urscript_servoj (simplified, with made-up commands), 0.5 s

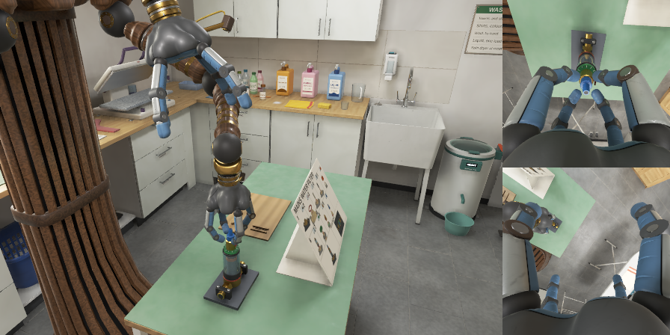R joints 60 108 -86 113 90 -76 155, 713 -292 647, 34 -3 -94, -16 -99 -3, 195, tips 0 -110 179, 109 0 179, 0 109 179, -109 0 179. L joints 6 63 -91 70 65 -80 -66, 683 -111 213, 0 0 -100, 67 74 0, 39, tips 0 30 178, 30 0 178, -1 -29 178, -29 0 178. Torso joints 674. Base. Camera 1048 -891 847, -32 84 -43, 94 35 0
right: servoj([1.0427, 1.8796, -1.5069, 1.9713, 1.5740, -1.3290, 2.7107])
right: rq_move(0)
right: set_thumb([0.000, -0.110, 0.179])
right: set_index([0.109, 0.000, 0.179])
right: set_middle([0.000, 0.109, 0.179])
right: set_ring([-0.109, 0.000, 0.179])
left: servoj([0.1114, 1.1026, -1.5962, 1.2224, 1.1323, -1.3968, -1.1471])
left: rq_move(204)
left: set_thumb([0.000, 0.030, 0.178])
left: set_index([0.030, 0.000, 0.178])
left: set_middle([-0.001, -0.029, 0.178])
left: set_ring([-0.029, 0.000, 0.178])
set_torso([0.674])
set_base([0.000, 0.000, 0.0000])

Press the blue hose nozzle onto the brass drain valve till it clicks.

left: servoj([0.1287, 1.1146, -1.5895, 1.2650, 1.1290, -1.4181, -1.1288])
left: rq_move(203)
left: set_thumb([0.000, 0.030, 0.179])
left: set_index([0.030, 0.000, 0.179])
left: set_ring([-0.030, 0.000, 0.178])
set_base([0.000, 0.000, 0.0004])
